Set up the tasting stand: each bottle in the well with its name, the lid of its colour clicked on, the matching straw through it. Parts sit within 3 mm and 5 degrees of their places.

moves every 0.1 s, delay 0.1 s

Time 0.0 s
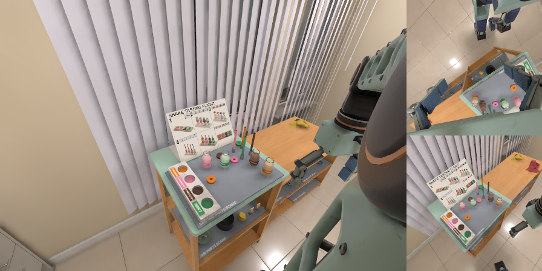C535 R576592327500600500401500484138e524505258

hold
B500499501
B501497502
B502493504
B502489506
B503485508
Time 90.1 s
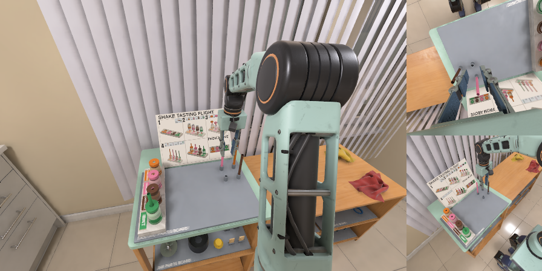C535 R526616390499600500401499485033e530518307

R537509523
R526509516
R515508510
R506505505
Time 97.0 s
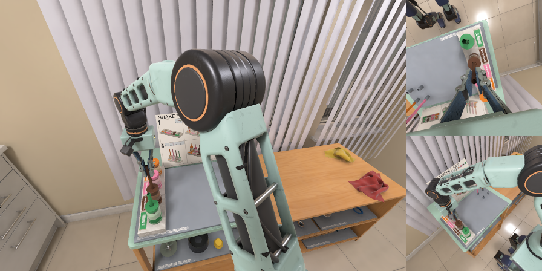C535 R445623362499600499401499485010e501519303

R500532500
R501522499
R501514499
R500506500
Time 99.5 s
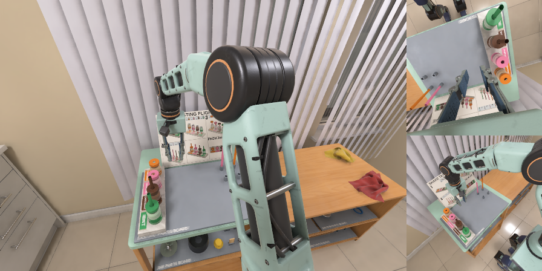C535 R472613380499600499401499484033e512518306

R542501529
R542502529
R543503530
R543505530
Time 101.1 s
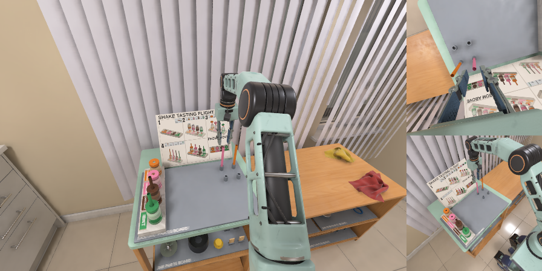C535 R522621416499600500401499485033e529537329

R500523500
R500533500
R500537500500500500487
R499531500
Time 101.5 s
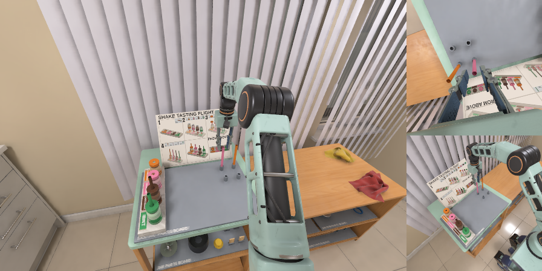C535 R522632415499600500401499485033e529538331

R499520500
R500509499
hold
R500500500
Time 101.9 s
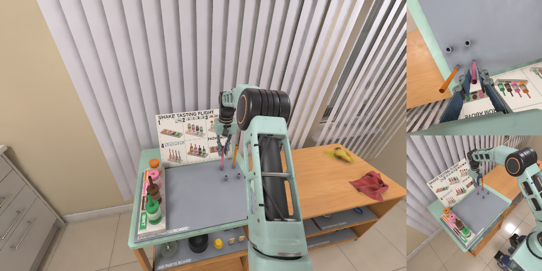C535 R522639415499600500401499485020e529541333

R500500500500500500479
hold
hold
hold
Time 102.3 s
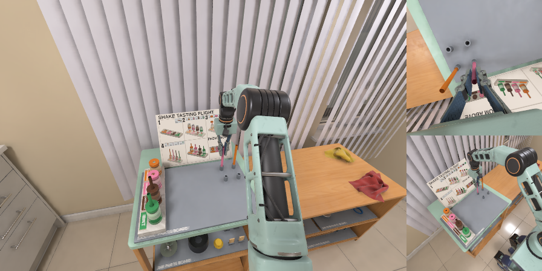C535 R522639415499600500401499485011e529541333

hold
hold
R500499500
R500491500
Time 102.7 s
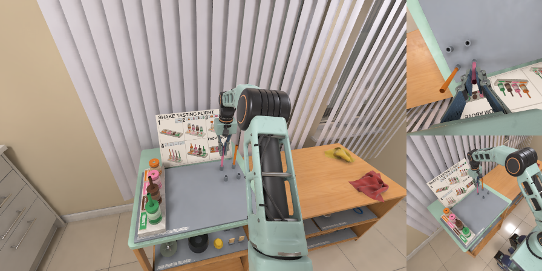C535 R522639415499600500401499485010e529541333

R500482500
R500474500
R500472500
R500482500
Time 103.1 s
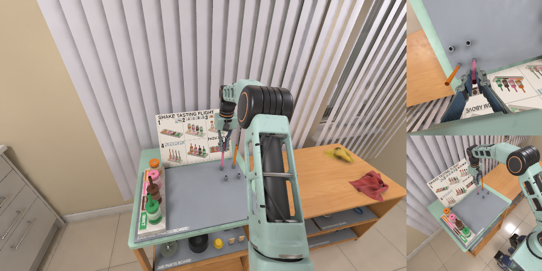C535 R522631415499600500401499485010e529539331

R500494500
hold
hold
R494489498
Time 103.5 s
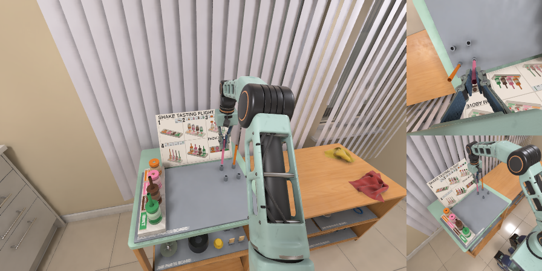C535 R522628415499600500401499485010e529538330

R486478495
R475473490
R465475485
R458478482
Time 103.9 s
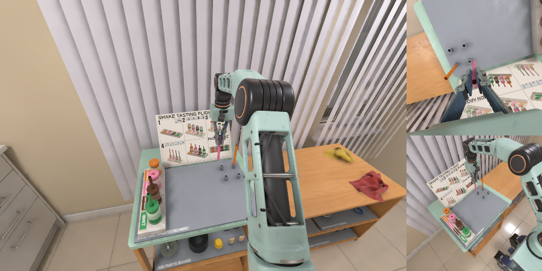C535 R512617411499600500401499485010e524532326

R457483482
R456486481
R455487481
R455489481
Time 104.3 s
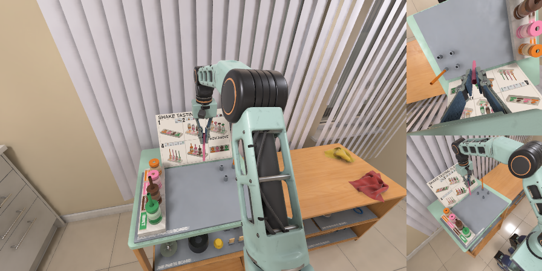C535 R495611404499600500401499485010e519528321

R455491482
R454492481
R454493480
R454494480
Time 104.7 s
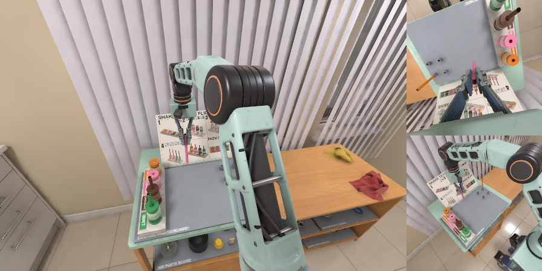C535 R475607396499600500401499485010e511526317

R454494481500500501500e486500496
R454496482
R456498482
R459500483
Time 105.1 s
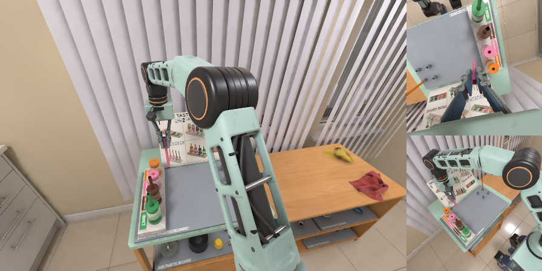C535 R455605387499600500401499485010e504526314

R465502485
R475504489
R485506494
R494504498
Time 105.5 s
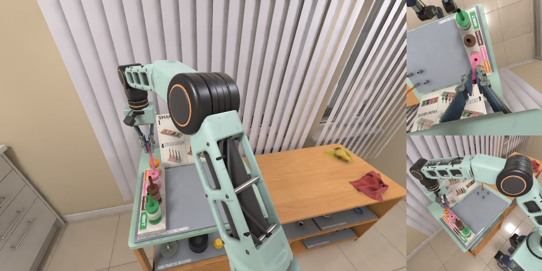C535 R442607381499600500401499485010e497528314

R498502499
hold
hold
R500504500
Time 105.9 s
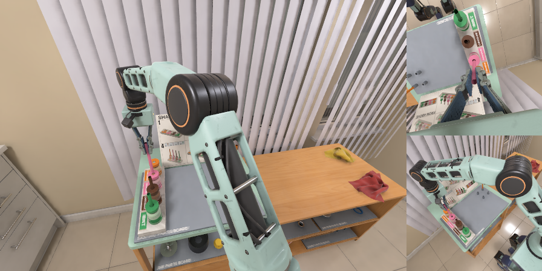C535 R441607381499600500401499485010e497528314

R500508500
R500510500
R500510500
R500514500
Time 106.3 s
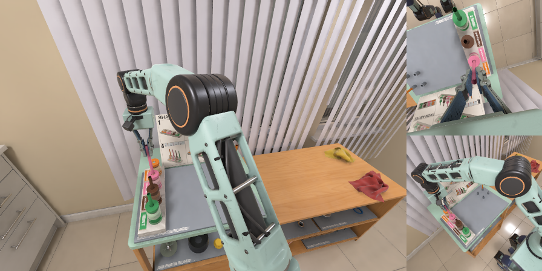C535 R441611381499600499401499485010e497528314

R500519500
R500529501
R500536500
R500537500
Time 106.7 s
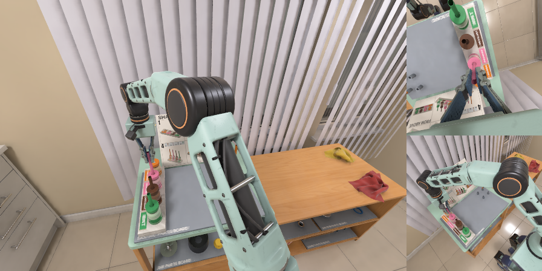C535 R441621381499600499401499485010e496530315

R500532500
R500522500
R500514500
R500506500
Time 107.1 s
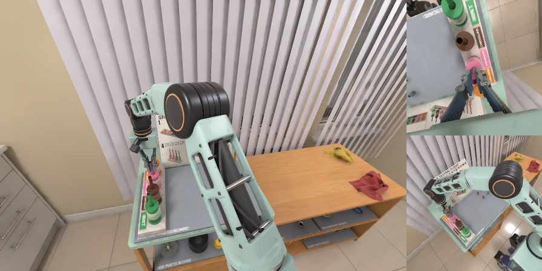C535 R441633381499600499401499485010e495533318

hold
hold
R500501500500500500518
hold
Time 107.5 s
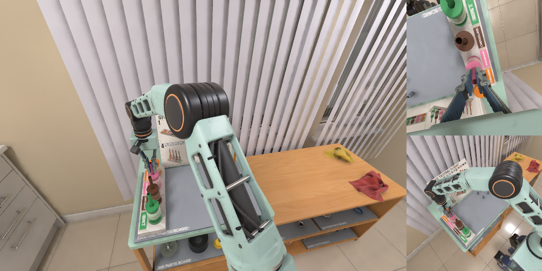C535 R441634381499600500401499485011e494533318

hold
hold
hold
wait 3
R500486500
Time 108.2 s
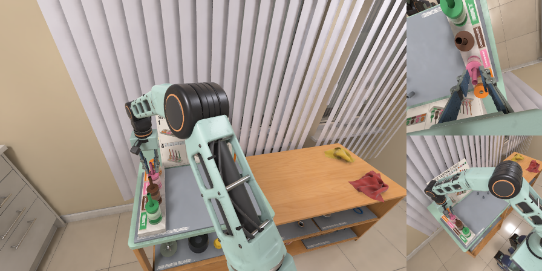C535 R441634381499600500401499485028e494533318

R501471501500500500505
R507461502
R515460505
R528470511501500500500
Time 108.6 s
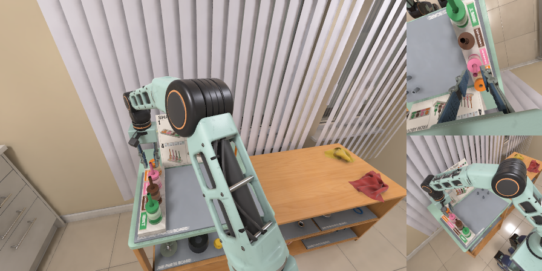C535 R443621382499600500401499484033e498529315

R541483516502500500500
R548491518502501500500
R548494518502500500500
R549497519503500500500
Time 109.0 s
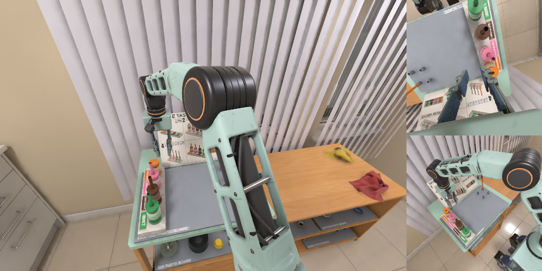C535 R458614387498600503401499485033e504525313

R549499519503500500500
R549499519502500500500
R548500518502500500500
R549501519503500500500
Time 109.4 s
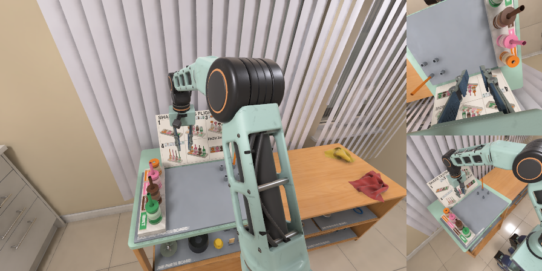C535 R482613397498600507401499485033e515522313

R548502518503500500500
R548503518
R548504518502500500500
R549504519503500500500
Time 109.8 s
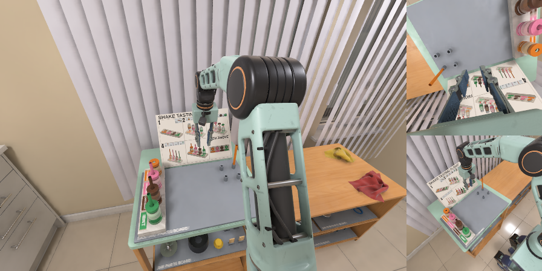C535 R500614404497599510401499485033e521522314

R549504518503500500500
R548506518503501500500e522507508
R547507518503501500500
R544508517503500500500
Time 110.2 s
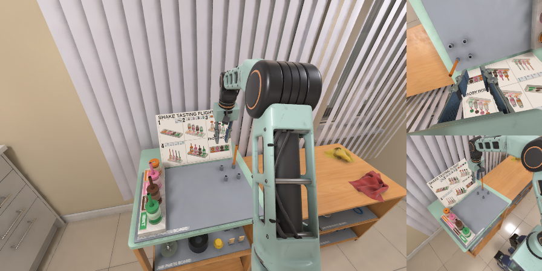C535 R521616412497599514401499485033e530525318

R538508515
R527509510
R516508506501500500500
R506504503
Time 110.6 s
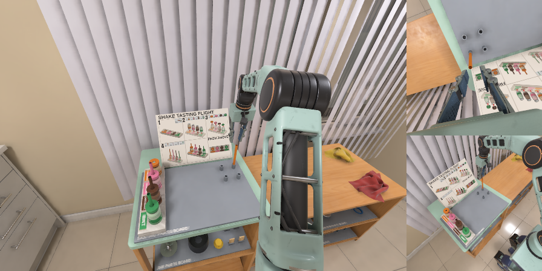C535 R538620418496599516401499485033e538530322

hold
hold
hold
hold
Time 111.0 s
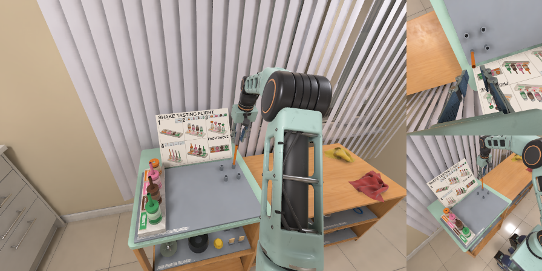C535 R539621419496598517401499485033e538530322

R500511500
R500523500
R500534500
R500537500501500500487
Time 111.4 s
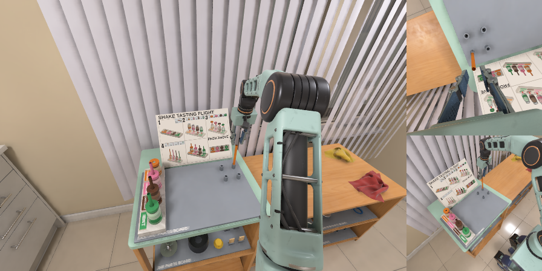C535 R539627419496599517401499485033e538532324

R500530500
R500520500
R500510500
hold
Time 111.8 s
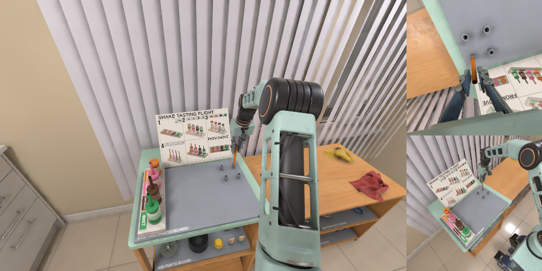C535 R539638419496598518401499485020e539534326

hold
R500499500500500500479
hold
R500500500
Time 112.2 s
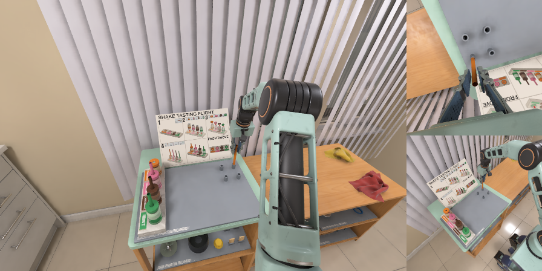C535 R539639419496598518401499485020e539535327

hold
hold
hold
R500499500
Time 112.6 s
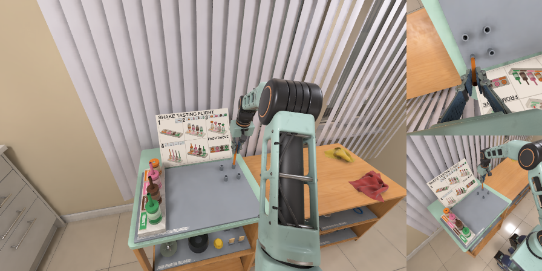C535 R539639419496598518401499485010e539535327

R500491500
R500482500
R500474500
R500473500
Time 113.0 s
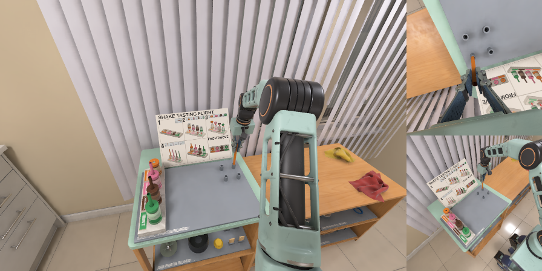C535 R539635419496598518401499485010e538533325

R500482500
R500494500
hold
R500500500
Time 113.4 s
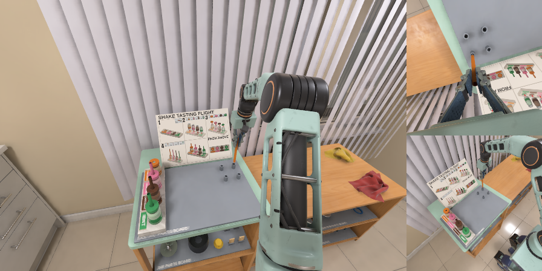C535 R539628419496598518401499485010e538531323

R499498499
R493489499
R484479497
R471475495
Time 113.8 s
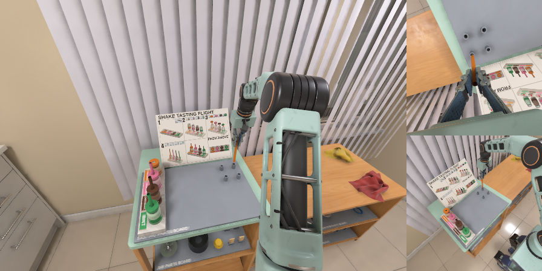C535 R538626418496598518401499485010e537530322

R459476493
R453480492
R451484491
R451487491
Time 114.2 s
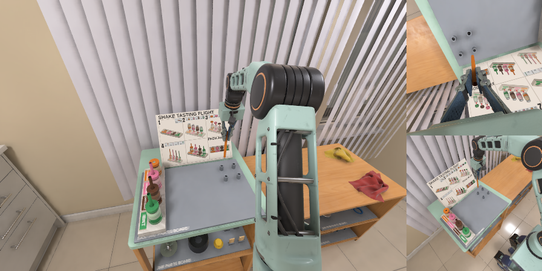C535 R520615415496598518401499485010e528525318

R451488491
R451490491
R449491492
R449492492
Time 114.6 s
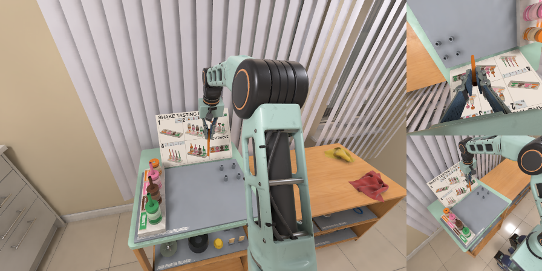C535 R498610411497598518401499485010e519524315

R449493491
R450494491
R449494491
R449495491500500501500
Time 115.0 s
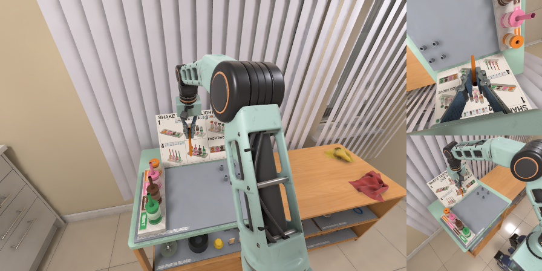C535 R479607408497598517401499485010e513524315

R449496491
R449497491
R449499491
R453501492
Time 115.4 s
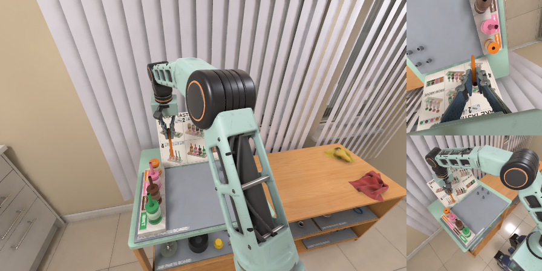C535 R456605404496598517401499485010e503528316

R460503493
R472504495
R483505497
R493503499
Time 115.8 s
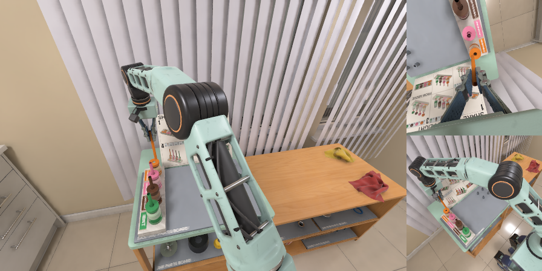C535 R439606401496598517401499485010e493533318

hold
hold
hold
R500505500
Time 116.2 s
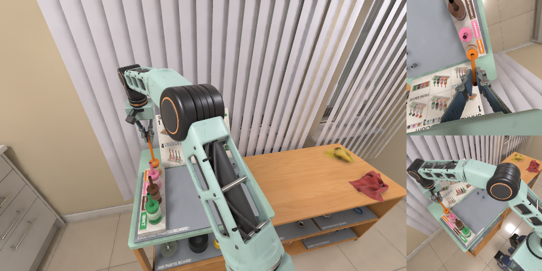C535 R437607400496598517401498485010e492534318

R500509500
R500511501
R500510501
R500514500
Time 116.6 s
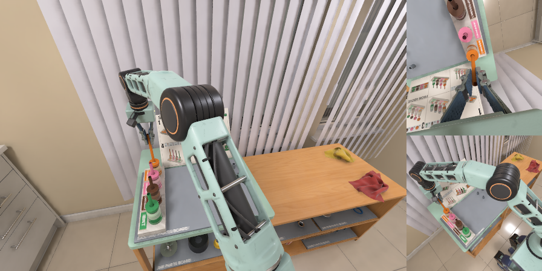C535 R437611401496598517401498485010e492534318

R500519500
R500529500
R500536500
R500537500
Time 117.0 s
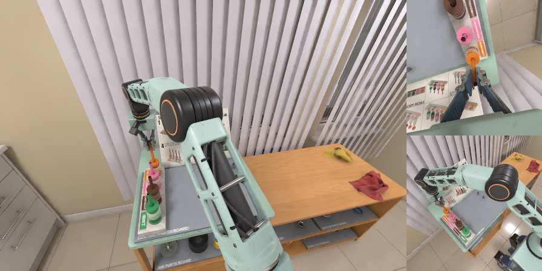C535 R437623401496598517401498485010e491536320

R500532500
R500522500
R500514500
R500506500
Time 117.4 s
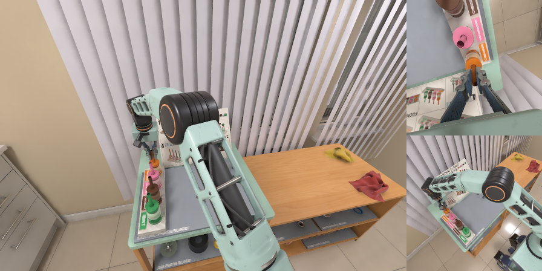C535 R437633401496598517401498485010e491539321

hold
hold
R500502500500500500518
hold
hold
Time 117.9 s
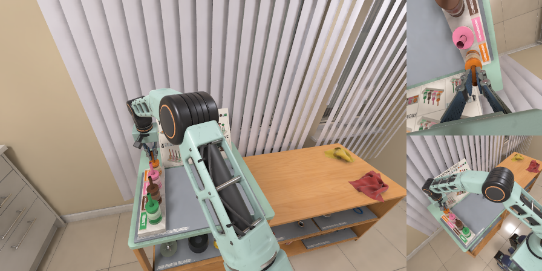C535 R437634401496598517401498485013e490539322

hold
hold
hold
R499485500
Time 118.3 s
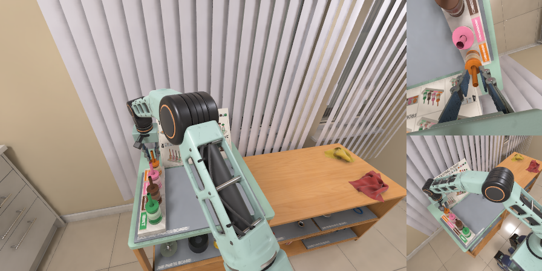C535 R437634401496598517401498485028e490539322

R500469499500500500540e506492496
R503457494500500500540
R508455489500500500540
R513464479500500500533
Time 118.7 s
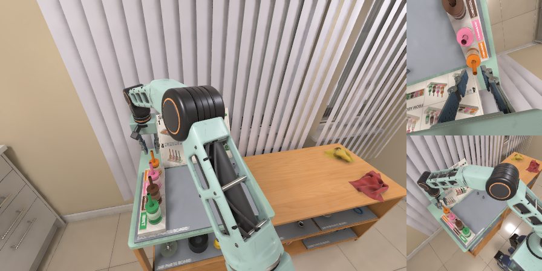C535 R438620399496598518401498485043e493535319

R517476472
R516489475
R510498484
R504502493
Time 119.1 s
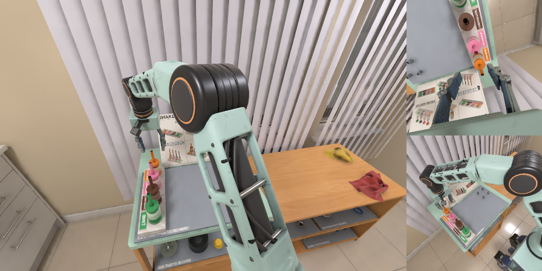C535 R445612388495598518401498485070e500523308

hold
hold
hold
hold
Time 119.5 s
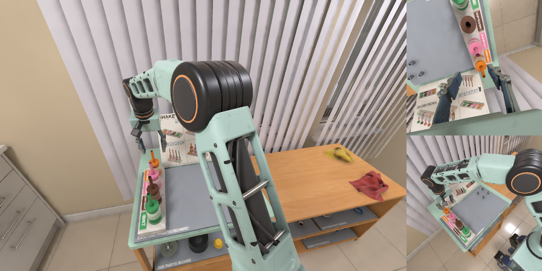C535 R445612388496598518401498485070e500523308

hold
hold
hold
hold
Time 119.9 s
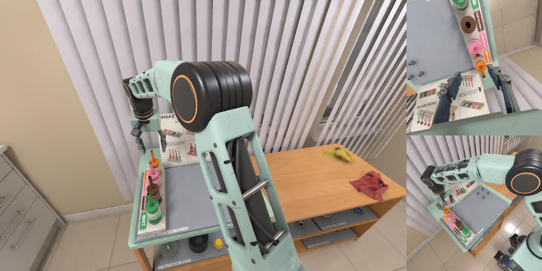C535 R445612388496598518401498485070e500523308

hold
hold
hold
hold
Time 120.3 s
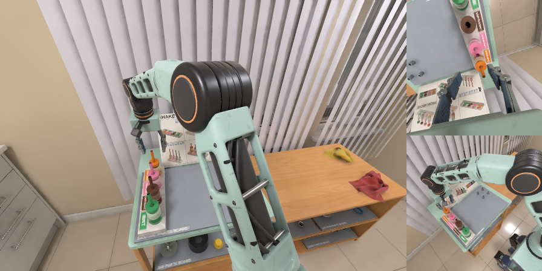C535 R445612388496598518401498485070e500523308

done
